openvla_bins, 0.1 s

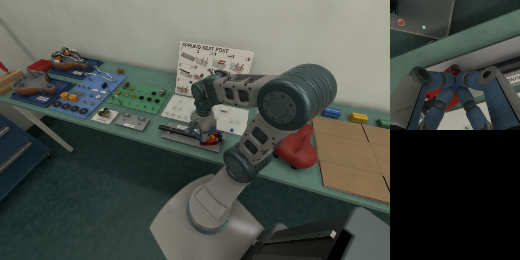R 34 26 730, 1 61 79, -12 -79 60, 11, tips 0 -14 157, 15 0 157, 0 16 157, -15 0 157. Camera 1462, 0 -61 -79

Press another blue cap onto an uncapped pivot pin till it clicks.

128 129 128 128 128 128 0 128 128 128 128 128 128 128 128 128 128 128 128
